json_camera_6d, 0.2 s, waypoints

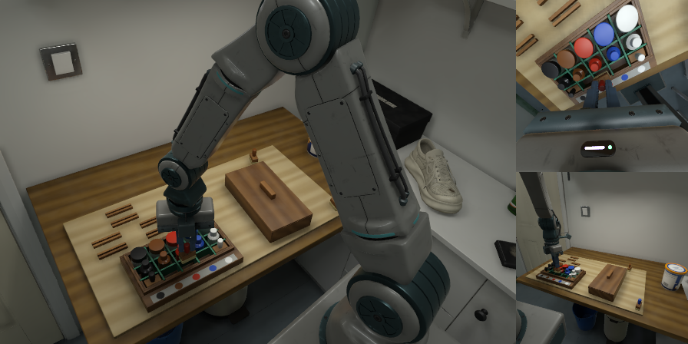R -154 158 844, -9 76 65, 98 -5 20, 12. Base. Camera 787, 9 -75 -65
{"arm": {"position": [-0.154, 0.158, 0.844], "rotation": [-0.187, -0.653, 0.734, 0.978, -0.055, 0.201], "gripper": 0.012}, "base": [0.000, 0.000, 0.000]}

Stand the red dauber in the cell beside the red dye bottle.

{"arm": {"position": [-0.155, 0.165, 0.850], "rotation": [-0.180, -0.654, 0.735, 0.979, -0.050, 0.196], "gripper": 0.009}, "base": [0.000, 0.000, 0.000]}
